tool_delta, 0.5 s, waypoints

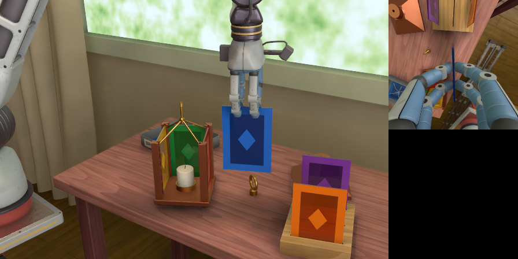R 93 373 939, 0 100 0, -24 0 -97, 0, tips 18 -6 146, 18 8 146, -18 8 146, -18 -6 146. Base. Camera 658, -2 40 92, 100 4 0

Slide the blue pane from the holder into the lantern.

R384475455500499493500t500512495i500484492m500485492r500516493
